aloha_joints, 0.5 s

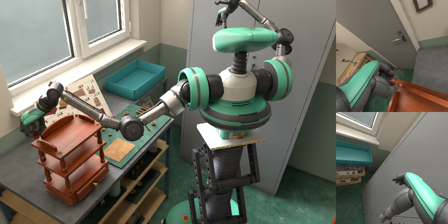R joints 113 37 -74 79 -103 94 -140, 556 -169 570, 0 0 -100, 100 0 0, 96, tips 15 -12 123, 21 106 124, 4 106 125, -13 107 122, -28 104 102. L joints -24 59 95 72 18 -89 11, 32 868 366, -1 5 -100, -2 -100 -5, 12, tips 15 -32 124, 24 -58 126, 6 -59 125, -10 -43 56, -22 -42 51. Torso joints 365. Base. Camera -981 619 1112, 79 -24 -57, -27 -96 3
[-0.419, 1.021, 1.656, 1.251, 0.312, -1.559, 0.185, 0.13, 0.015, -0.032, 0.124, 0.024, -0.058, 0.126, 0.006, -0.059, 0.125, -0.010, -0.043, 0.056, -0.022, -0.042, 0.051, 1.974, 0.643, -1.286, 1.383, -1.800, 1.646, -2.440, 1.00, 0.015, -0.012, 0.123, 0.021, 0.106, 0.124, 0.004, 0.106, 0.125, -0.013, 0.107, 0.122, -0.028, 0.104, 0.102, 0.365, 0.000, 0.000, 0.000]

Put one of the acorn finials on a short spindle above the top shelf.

[-0.401, 0.998, 1.650, 1.248, 0.324, -1.540, 0.186, 0.00, 0.017, -0.041, 0.122, 0.023, -0.053, 0.124, 0.006, -0.056, 0.124, -0.011, -0.043, 0.055, -0.021, -0.042, 0.052, 1.974, 0.643, -1.286, 1.383, -1.800, 1.646, -2.440, 1.00, 0.015, -0.012, 0.123, 0.021, 0.106, 0.124, 0.004, 0.106, 0.125, -0.013, 0.107, 0.122, -0.028, 0.104, 0.102, 0.365, 0.000, 0.000, 0.000]
